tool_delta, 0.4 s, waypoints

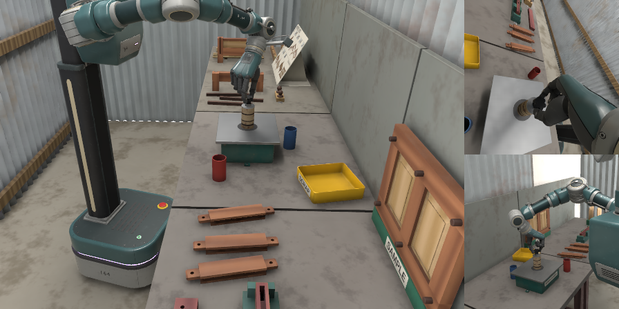R 56 445 1179, 0 100 0, -51 0 -86, 11, tips 16 29 124, 16 66 125, 6 44 71, -10 40 63, -21 39 57. Base. Camera 634, 1 48 87, 100 -1 0

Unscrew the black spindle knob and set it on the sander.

R501499502500500482489t501515496i502484496m500500496r500500496l501500498 B500500500
